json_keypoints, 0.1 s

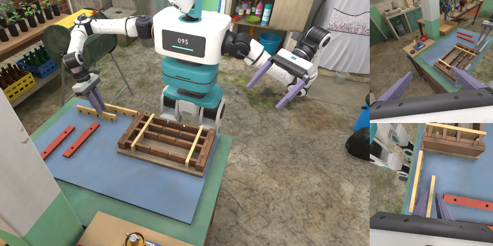R 397 -317 930, -2 30 -95, 100 7 0, 26. L 344 390 1192, 63 -44 -64, -57 -82 0, 128. Base. Camera 1097 391 1701, -68 -27 -68, -38 92 2
{"right": {"points": [399.6, -353.7, 1044.8, 374.1, -318.7, 930.5, 420.1, -315.7, 930.5]}, "left": {"points": [268.7, 442.8, 1269.1, 301.7, 329.5, 1192.1, 386.6, 450.7, 1192.3]}, "base": [0.0, 0.0, 0.000]}

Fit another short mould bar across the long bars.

{"right": {"points": [398.6, -353.8, 1026.8, 373.1, -318.9, 912.5, 419.2, -315.8, 912.5]}, "left": {"points": [268.7, 442.8, 1269.2, 301.7, 329.5, 1192.1, 386.7, 450.7, 1192.3]}}
